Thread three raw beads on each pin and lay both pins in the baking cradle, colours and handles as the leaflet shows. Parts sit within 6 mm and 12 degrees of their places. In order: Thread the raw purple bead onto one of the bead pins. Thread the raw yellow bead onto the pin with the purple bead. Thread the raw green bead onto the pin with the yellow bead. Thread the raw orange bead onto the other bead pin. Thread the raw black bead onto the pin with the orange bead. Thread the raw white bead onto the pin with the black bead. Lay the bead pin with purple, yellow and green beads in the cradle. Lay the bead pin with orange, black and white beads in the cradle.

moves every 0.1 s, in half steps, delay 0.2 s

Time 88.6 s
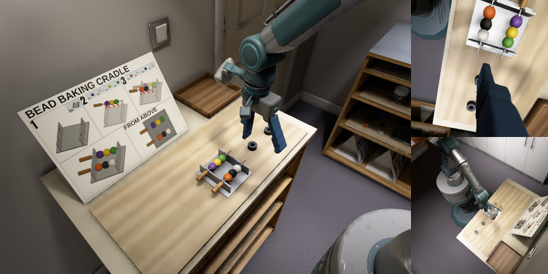C545 R531630382499600500427499569090e573501325

hold
hold
hold
hold
hold
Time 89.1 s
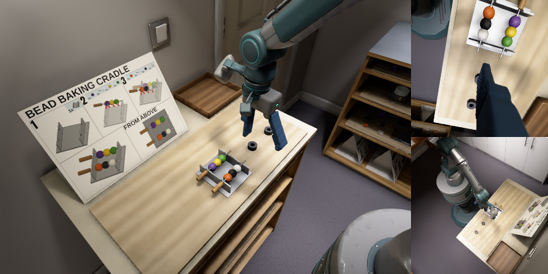C545 R531629382499600499427500569090e573500324

hold
hold
R500496497
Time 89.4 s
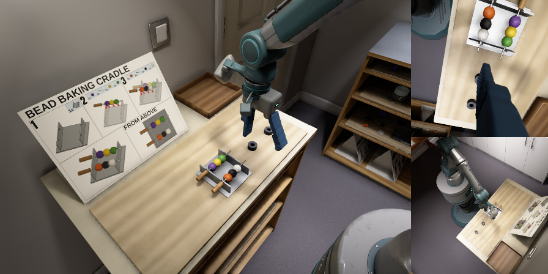C545 R531629382499600499427500569090e573500324

done
